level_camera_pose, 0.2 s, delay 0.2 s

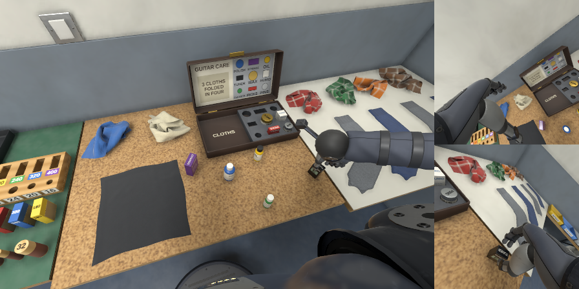R 355 555 348, 0 100 0, 84 0 54, 34, tips 15 23 124, 24 72 125, 6 71 125, -10 40 66, -21 39 59. L -47 67 382, 0 100 0, 31 0 -95, 96, tips 15 12 123, 21 -106 124, 4 -106 125, -13 -107 122, -28 -104 102. Base. Head -18 52. Camera 625, 0 79 62, 100 0 0
R589639337500600500584500554034t500500500i500500500m500500500r500500500l500500500 L488517346500600500531500405096t500500500i500500500m500500500r500500500l500500500 B500500500 E500500

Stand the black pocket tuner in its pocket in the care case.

R589644337500600500584500554034t500499500m500500501r500500501 E501500
